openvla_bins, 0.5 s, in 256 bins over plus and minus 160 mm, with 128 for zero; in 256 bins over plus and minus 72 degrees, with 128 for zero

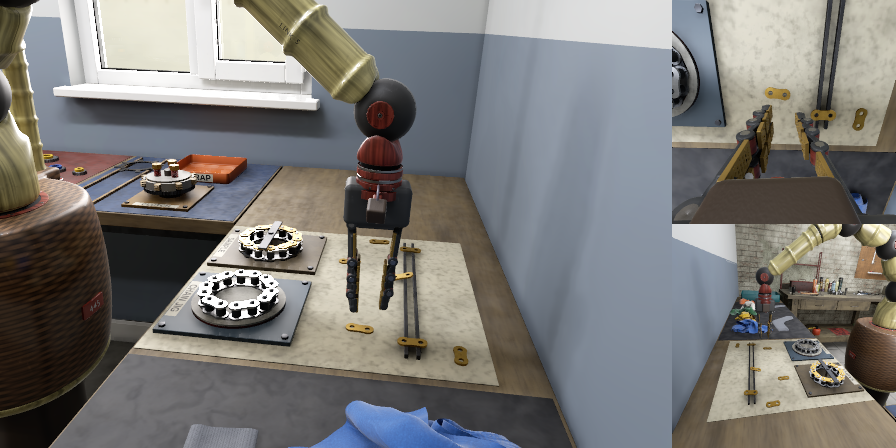R 51 107 769, -5 93 37, 100 7 -4, 32. Base. Camera 1261, 4 -93 -37

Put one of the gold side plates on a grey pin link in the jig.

216 159 112 128 135 131 61 128 128 128
